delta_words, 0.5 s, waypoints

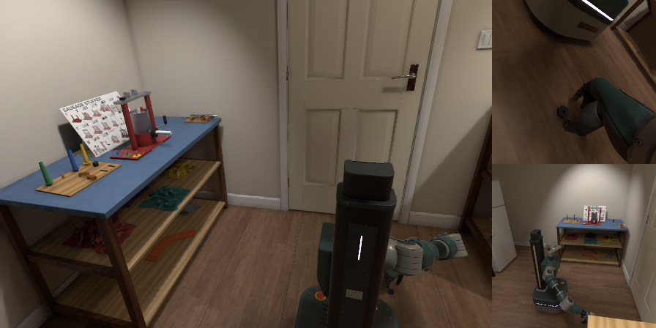R 686 1289 1125, 0 100 0, -95 0 -30, 30, tips 15 16 125, 15 78 125, 6 44 74, -10 40 66, -21 39 60. Base. Camera 1349, -3 43 90, 100 7 0

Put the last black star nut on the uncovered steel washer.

R left 2 down 45 away 1 tipaway 0 close 1t500500500i500500500m500500500r500500500l500500500 B500500500
